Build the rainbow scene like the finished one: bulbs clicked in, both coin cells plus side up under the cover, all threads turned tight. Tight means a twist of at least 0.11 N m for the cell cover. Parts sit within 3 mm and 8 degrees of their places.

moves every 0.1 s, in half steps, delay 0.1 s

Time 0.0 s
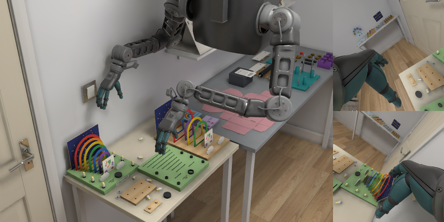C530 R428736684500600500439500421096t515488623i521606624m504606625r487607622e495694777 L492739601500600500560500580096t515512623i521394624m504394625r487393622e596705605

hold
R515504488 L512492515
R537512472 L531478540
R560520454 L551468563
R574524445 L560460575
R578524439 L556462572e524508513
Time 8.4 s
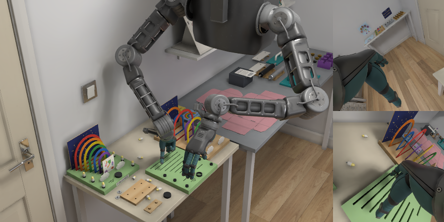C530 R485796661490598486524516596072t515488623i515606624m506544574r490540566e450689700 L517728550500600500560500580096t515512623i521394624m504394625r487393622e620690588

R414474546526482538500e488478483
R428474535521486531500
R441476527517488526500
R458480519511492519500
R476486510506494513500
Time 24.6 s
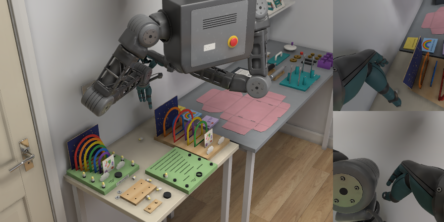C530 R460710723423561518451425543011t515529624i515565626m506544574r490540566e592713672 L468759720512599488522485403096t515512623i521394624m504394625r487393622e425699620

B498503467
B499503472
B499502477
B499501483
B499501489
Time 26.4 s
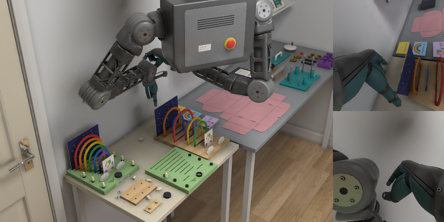C530 R467710729426561527456425549011t515529624i515565626m506544574r490540566e592713662 L475759726511599487510486402073t515512623i516395624m505453590r489457590e420699633

Lm500502493
Lm500501495r500500494
Lm500500496
L498500499t500496501i500508501
L489494494504490495500t500488502i500517502
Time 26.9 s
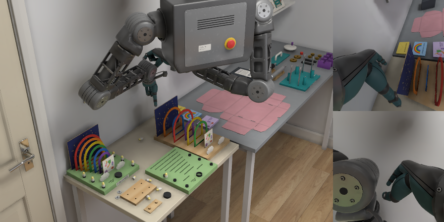C530 R467710729426561527456425549011t515529624i515565626m506544574r490540566e592713662 L475759726511599487510486402072t515512623i515395624m506456575r490460566e420699633

L477488487509480492500t500488501i500516501
L470486480512474489500t500488500i500513500
L466488478512472489500t500490500i500512500
L464492478514468486500t500489500i500512500
L460498476515462484500t500488500i500512500
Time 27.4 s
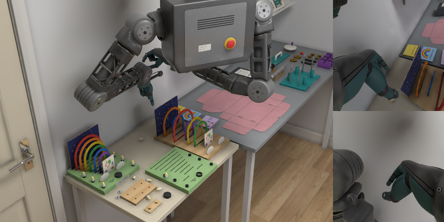C530 R467710729426561527456425549011t515529624i515565626m506544574r490540566e592713662 L469756722520598498528492404042t515494625i515419625m506456574r490460566e418696624

L459508474515462484500t500490500i500512500
L460516476516464487500t500490500i500505500
L460524476516464487500t500491500i500505500
L465532477514466486500t500490500i500503500
L472546480512474489500t501490498i502514497m500500499r500500499e533504462
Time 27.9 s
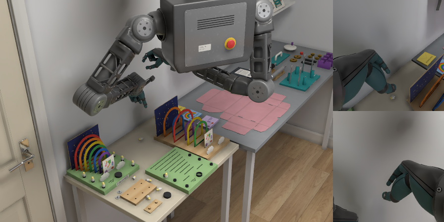C530 R467710729426561527456425549011t515529624i515565626m506544574r490540566e592713662 L459759716531593520557499418020t515479625i515431626m506456574r490460566e420691608

L482556488508482493500t500497500i500502500m500501500r500499500
L486564491505488497500t500487497i501512497m500500499r500500499
L489566494504490498500t502472490i503524490m500500497r500500497
L489566494504492498500t500502501i499495501m500500501r500500501
L489566494503492497500t499512503i497486504
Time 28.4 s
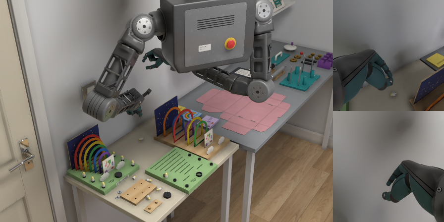C530 R467710729426561527456425549011t515529624i515565626m506544574r490540566e592713662 L455774714532590529567500426000t516459621i521450621m506456572r490460564e430695601

L488566493503492497500m500500502r500500502
L488566496503492497500i497495501
L489568494503492497500e542524508
L489566494504492498500e545524511
L491558495504494498500e545524511
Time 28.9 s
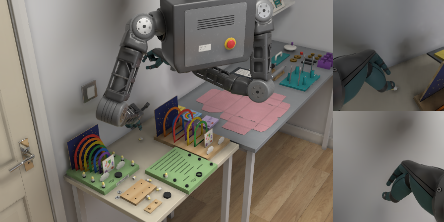C530 R467710729426561527456425549011t515529624i515565626m506544574r490540566e592713662 L452791712533588534572500431013t515473624i515434626m506457574r490460566e441701602

L493552497504494498500e545522511
L491544498503494497500e541520513
L493540497501494498500e540516514
L497526497
L498510499
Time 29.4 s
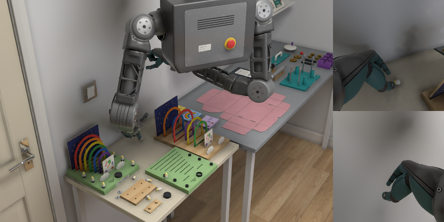C530 R467710729426561527456425549011t515529624i515565626m506544574r490540566e592713662 L450804711533587537575500434013t515473624i515434626m506457574r490460566e451707605

hold
L498500499500500500500
hold
hold
L512502507
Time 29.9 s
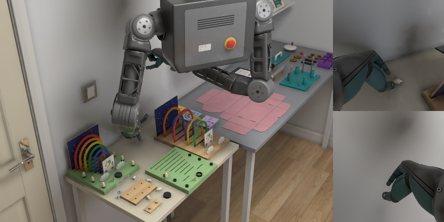C530 R467710729426561527456425549011t515529624i515565626m506544574r490540566e592713662 L450804711533587537576500434013t515473624i515434626m506457574r490460566e453707606

L524506515500502500500
L530508517
L523508513
L512510507
L505512504
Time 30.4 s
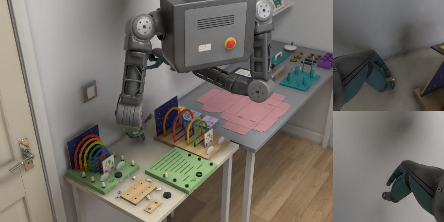C530 R467710729426561527456425549011t515529624i515565626m506544574r490540566e592713662 L455806714533587537575500434013t515473624i515434626m506457574r490460566e457709608

L500508500
hold
hold
L500504500
hold
hold
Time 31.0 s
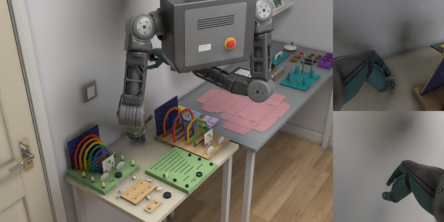C530 R467710729426561527456425549011t515529624i515565626m506544574r490540566e592713662 L456808714533587537575500434013t515473624i515434626m506457574r490460566e459710610

hold
Lt500495500i500506500
L500500500
Lt500495500i501507500
L501500498t500496500i501507500
Lt500496500i501507500
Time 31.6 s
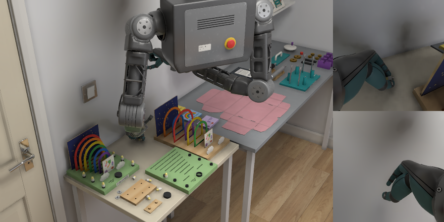C530 R467710729426561527456425549011t515529624i515565626m506544574r490540566e592713662 L455808714533587537575500434006t516469624i516440626m506457574r490460566e459710610

Lt499499500i500503499
Lt500495498i501506497m500500499r500500499
L500498500t500491497i501509496m500500497r500500497
L500484500499502502500
L503464500499504504500t500490497m500500497r500500497
